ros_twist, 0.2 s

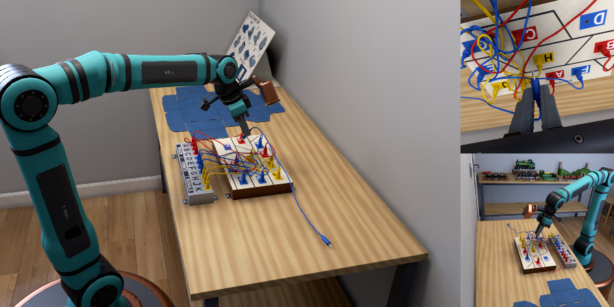R 602 114 956, 36 -8 -93, 19 98 -2, 10. Camera 20 -981 1604, 37 78 -51, 90 -43 1

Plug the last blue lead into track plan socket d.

twist: {linear: {x: -0.030, y: 0.244, z: -0.075}, angular: {x: -0.10, y: -0.70, z: 0.14}}
gripper: {position: 0.000}
